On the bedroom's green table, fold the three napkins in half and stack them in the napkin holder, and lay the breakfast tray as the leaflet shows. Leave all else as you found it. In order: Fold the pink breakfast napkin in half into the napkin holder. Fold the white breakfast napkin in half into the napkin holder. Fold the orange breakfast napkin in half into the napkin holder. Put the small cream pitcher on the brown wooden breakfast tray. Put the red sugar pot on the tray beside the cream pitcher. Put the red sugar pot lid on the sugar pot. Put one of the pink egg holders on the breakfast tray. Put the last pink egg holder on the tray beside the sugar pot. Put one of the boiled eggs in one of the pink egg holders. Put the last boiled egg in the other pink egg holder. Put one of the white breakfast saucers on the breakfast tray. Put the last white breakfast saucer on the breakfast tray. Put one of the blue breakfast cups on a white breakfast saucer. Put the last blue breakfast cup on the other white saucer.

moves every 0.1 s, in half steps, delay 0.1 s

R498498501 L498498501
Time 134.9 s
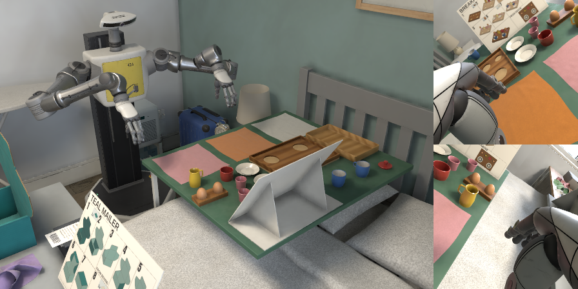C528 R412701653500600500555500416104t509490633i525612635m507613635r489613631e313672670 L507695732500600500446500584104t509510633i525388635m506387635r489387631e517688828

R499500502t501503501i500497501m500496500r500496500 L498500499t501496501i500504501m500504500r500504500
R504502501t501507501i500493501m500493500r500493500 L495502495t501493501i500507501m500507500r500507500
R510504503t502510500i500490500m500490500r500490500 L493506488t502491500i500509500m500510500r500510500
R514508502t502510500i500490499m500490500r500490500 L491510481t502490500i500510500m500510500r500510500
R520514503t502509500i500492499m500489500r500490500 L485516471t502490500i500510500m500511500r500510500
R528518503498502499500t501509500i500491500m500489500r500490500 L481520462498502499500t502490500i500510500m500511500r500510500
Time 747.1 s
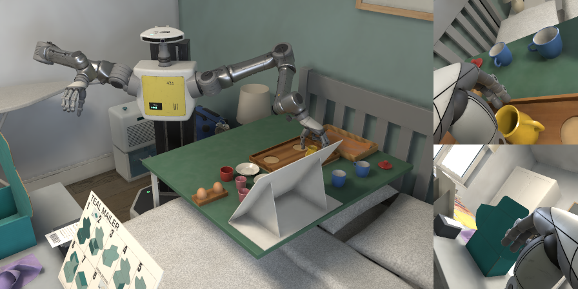C528 R348680671493581442489442419069t512508634i525594636m507593635r489594631e286646777 L605726665500600500407500537066t512490634i525408636m507409636r489457571e582648761

L488454499501504498500t499504500i501496500m500495500
L472452495500510500500t499507500i501493500m500492500
L472466495500510500500i500493500
L486484498
hold
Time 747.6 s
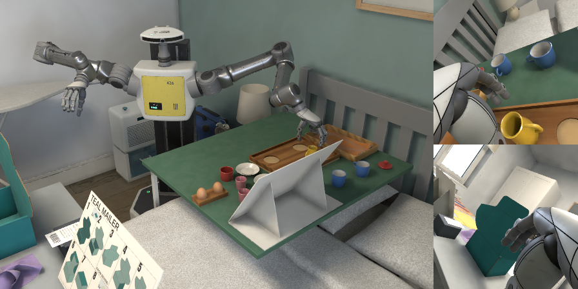C528 R347680672493581442489442419069t512508634i525594636m507593635r489594631e286646777 L601717664501600500409500542080t511497634i525401636m507401636r489457571e582647763

hold
hold
hold
L471492492500510500500
L442490483500520500500
L429490479500526500500
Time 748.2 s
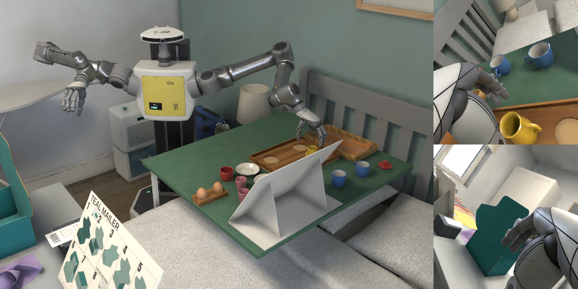C528 R348680672493581442489442419069t512508634i525594636m507593635r489594631e286646777 L597716662500600500412500547080t511497634i525400636m507401636r489457571e582647762

L429492479499526502500
L429494479499526502500
L428494481500526500500
L428494481500526500500
L429494479499526502500
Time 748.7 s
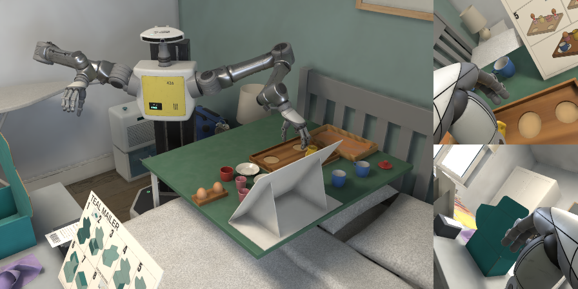C528 R347680672493581442489442419069t512508634i525594636m507593635r489594631e286646776 L578715656501600500426500567080t511497634i525400636m507401636r489457571e582648759

L431494480499524502500
L431494480500524500500
L429496479500526500500
L429498479499526502500
L429502479499524502500
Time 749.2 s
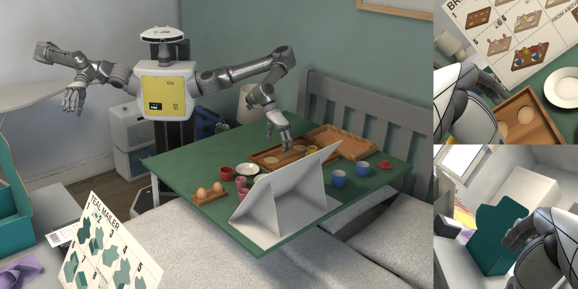C528 R347680671493581442489442419069t512508634i525594636m507593635r489594631e286646777 L559714650501600500443500582080t511497634i525400636m507401636r489457571e583650751

L431504480499524502500
L429506479499524502500
L430508482498522499500
L430508482498522499500
L431508480499524502500
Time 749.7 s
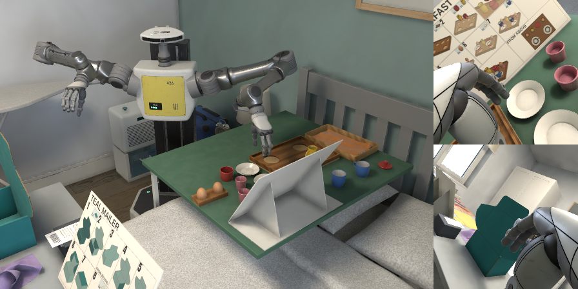C528 R347680671493581442489442419069t512508634i525594636m507593635r489594631e286646777 L541716644501600500462501592080t511497634i525400636m507401636r489457571e582654740

L431508480499524502500
L431510480500524500500e489510447
L430510482500522500500
L431508480500522500500
L431510480499524502500
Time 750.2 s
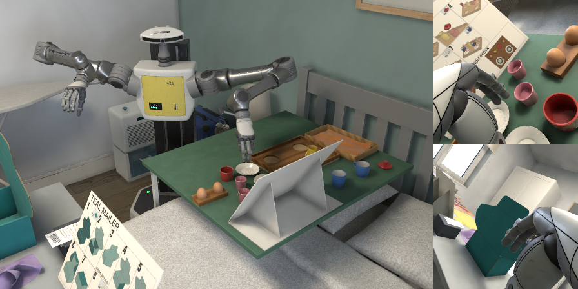C528 R347680671493581442489442419069t512508634i525594636m507593635r489594631e286646777 L522719638501600500483500599080t511497634i525400636m507401636r489457571e579657726

L435510481499522502500
L450516487499516502500
L469520492498510501500
L486520498
L496516501500502500500
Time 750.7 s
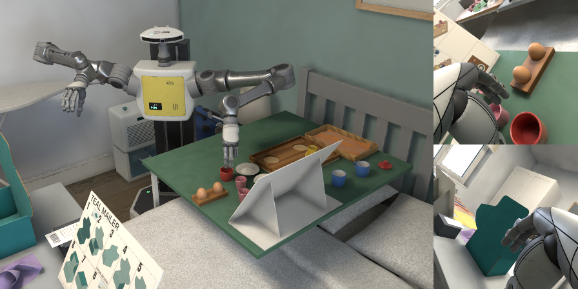C528 R347680671493581442489442419069t512508634i525594636m507593635r489594631e286646777 L509723634500600500498500600080t511497634i525400636m507401636r489457571e577662717

hold
hold
hold
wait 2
L501500502
L503500503
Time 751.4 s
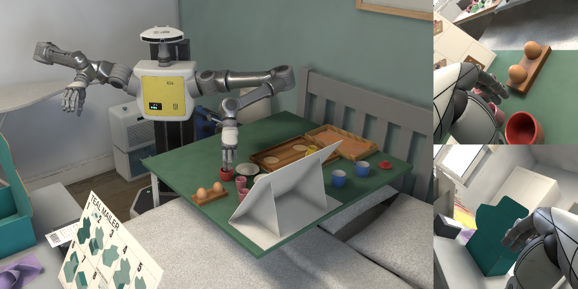C528 R347680672493581442489442419069t512508634i525594636m507593635r489594631e286646777 L509725634500600500498500600080t511497634i525400636m507401636r489457571e577662717

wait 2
L499498502
hold
L499500502
L499504502
L499508502
L499512502
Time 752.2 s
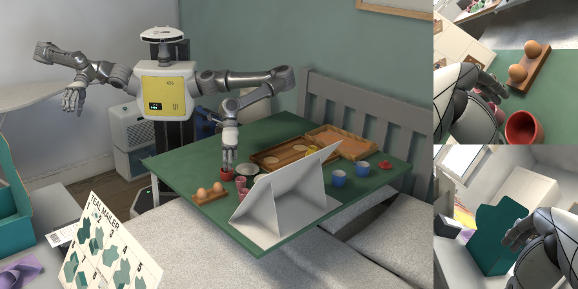C528 R347680672493581442489442419069t512508634i525594636m507593635r489594631e286646777 L509726634500600500498500600080t511497634i525400636m507401636r489457571e577663717

L499518502
L499524502
L499526502
L499526502
L499520502
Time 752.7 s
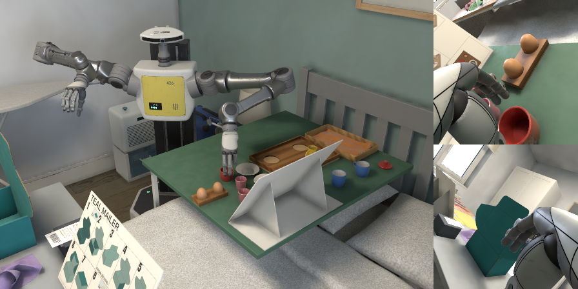C528 R347680672493581442489442419069t512508634i525594636m507593635r489594631e286646777 L509732634500600500498500600080t511497634i525400636m507401636r489457571e577666716

L499516502
L499510502
L499504502
hold
hold
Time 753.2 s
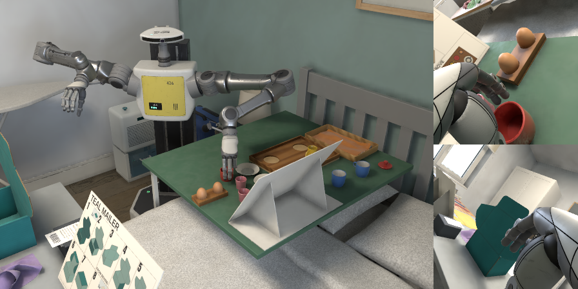C528 R347680672493581442489442419069t512508634i525594636m507593635r489594631e286646777 L508736634500600500498500600080t511497634i525400636m507401636r489457571e577667715

Li500501500m500502500
Lt501497500i500504500m500505500
hold
Lt501497500i500504500m500505500
Lt501496500i500504500m500505500
Li500504500m500505500
